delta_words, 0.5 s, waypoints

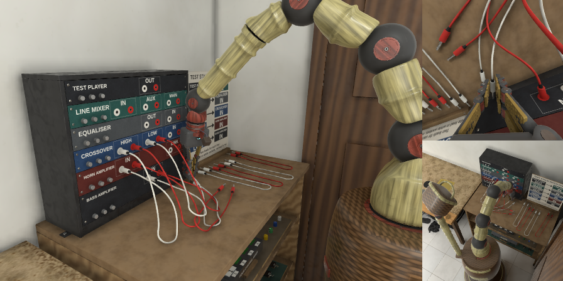R -74 396 991, -12 98 16, -82 0 -57, 12. Base. Camera 461, 0 27 96, 100 0 0

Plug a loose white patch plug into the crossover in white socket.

R right 15 up 132 near 33 ccw 21 tipright 1 close 12 B500500500
